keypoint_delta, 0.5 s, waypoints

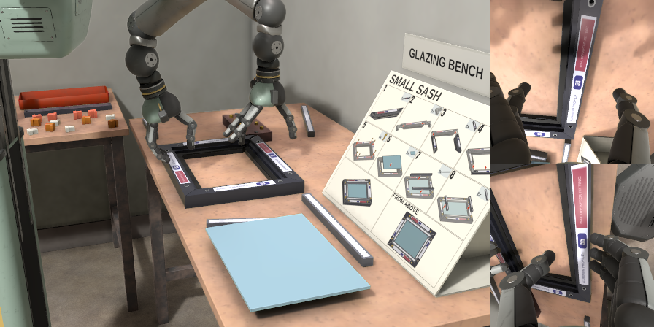R -174 469 1352, 28 96 9, -92 30 -27, 50, tips 0 -35 145, 23 33 147, 0 33 146, -23 33 147. L 52 465 1432, -1 100 1, 95 1 32, 123, tips 0 72 145, 23 -103 129, 0 -70 147, -23 -103 129. Base. Camera 548, 0 35 94, 100 1 0

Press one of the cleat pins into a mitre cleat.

R500500501495501499503499501t500500500i500500500m500500500r500500500 L470500612458499513546501484t500485500i500500500m500520500r500500500 B500500500
